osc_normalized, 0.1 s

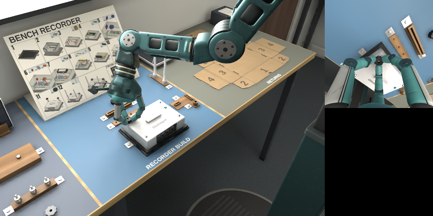R 390 272 867, -1 -2 -100, 39 -92 1, 17, tips 0 -17 152, 15 9 152, -14 8 152. Base. Camera -182 643 1486, 56 -51 -65, -67 -74 1

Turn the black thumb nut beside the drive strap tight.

[0.000, 0.000, 0.000, -0.001, 0.000, -0.331, 0.97, 0.000, 0.008, -0.001, 0.005, 0.005, 0.010, 0.000, 0.000, 0.000, 0.000, 0.000, 0.000]
